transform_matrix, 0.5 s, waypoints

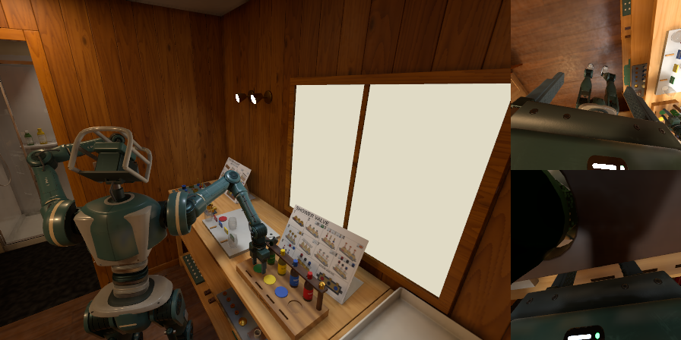R 60 -550 52, 0 0 -100, -90 -43 0, 66. L 400 116 435, 0 0 -100, 0 -100 0, 110. Base. Camera -835 -391 893, 93 -15 -34, -16 -99 0
right matrix: 0.429 -0.904 0.002 0.060 -0.904 -0.429 -0.001 -0.550 0.001 -0.001 -1.000 0.052; gripper: 0.066
left matrix: 1.000 0.001 0.000 0.400 0.001 -1.000 -0.001 0.116 0.000 0.001 -1.000 0.435; gripper: 0.110
base: 0.000 0.000 0.000

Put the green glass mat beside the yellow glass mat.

right matrix: 0.429 -0.903 0.000 0.062 -0.903 -0.429 -0.002 -0.550 0.002 0.000 -1.000 0.072; gripper: 0.073
